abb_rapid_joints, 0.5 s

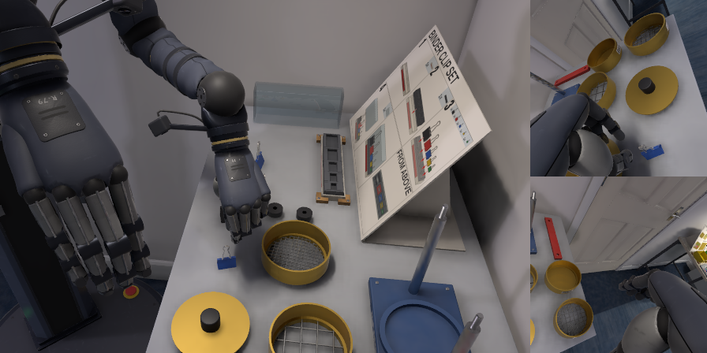R joints 77 13 -85 105 -139 95 -92, 507 42 1128, 0 0 -100, 100 0 0, 96, tips 15 -12 123, 21 106 124, 4 106 125, -13 107 122, -28 104 102. L joints -20 18 4 116 27 -60 -16, 387 261 886, 0 0 -100, -95 32 0, 5, tips 15 -32 124, 16 -61 124, 6 -43 74, -10 -40 65, -21 -39 59. Torso joints 870. Base. Camera 824 -30 1436, -60 49 -64, 61 79 3
T_ROB_R: MoveAbsJ [77.0,13.3,-85.0,105.4,-138.8,94.7,-92.4], vmax, fine, tool0;
T_ROB_R: g_MoveTo 96.0;
T_ROB_R: Set_thumb [15.0,-12.0,123.1];
T_ROB_R: Set_index [21.1,105.6,124.2];
T_ROB_R: Set_middle [4.0,106.3,125.3];
T_ROB_R: Set_ring [-12.5,106.7,121.6];
T_ROB_R: Set_little [-28.2,104.4,102.2];
T_ROB_L: MoveAbsJ [-19.9,17.6,3.6,115.9,27.3,-59.9,-16.1], vmax, fine, tool0;
T_ROB_L: g_MoveTo 5.0;
T_ROB_L: Set_thumb [15.1,-32.0,123.5];
T_ROB_L: Set_index [15.6,-60.6,124.4];
T_ROB_L: Set_middle [6.0,-43.4,73.8];
T_ROB_L: Set_ring [-9.8,-40.5,65.2];
T_ROB_L: Set_little [-21.3,-39.3,59.3];
Set_torso [870.0];
Set_base [0.0,0.0,0.0];

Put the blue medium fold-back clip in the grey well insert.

T_ROB_L: MoveAbsJ [-19.7,17.9,3.2,114.6,28.3,-59.0,-16.9], vmax, fine, tool0;
T_ROB_L: g_MoveTo 9.4;
T_ROB_L: Set_thumb [14.7,-28.3,124.2];
T_ROB_L: Set_index [14.6,-63.7,125.0];
T_ROB_L: Set_middle [5.9,-43.4,74.4];
T_ROB_L: Set_ring [-9.8,-40.6,65.7];
T_ROB_L: Set_little [-21.0,-39.4,59.8];
Set_base [-0.1,0.0,0.0];
